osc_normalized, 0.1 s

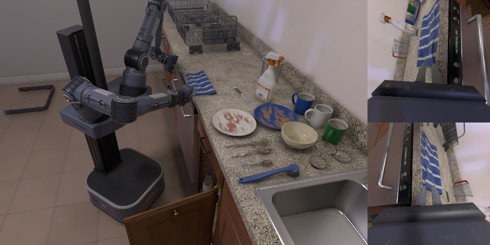R 402 257 816, 1 94 -35, 34 32 88, 14. L 209 467 815, 93 10 -35, -31 -31 -90, 14. Camera 989 -775 1555, -41 66 -62, 85 53 0

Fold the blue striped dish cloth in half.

[0.001, -0.003, -0.004, 0.000, 0.000, 0.000, 0.75, 0.002, -0.001, 0.006, 0.000, 0.000, 0.000, 0.75]
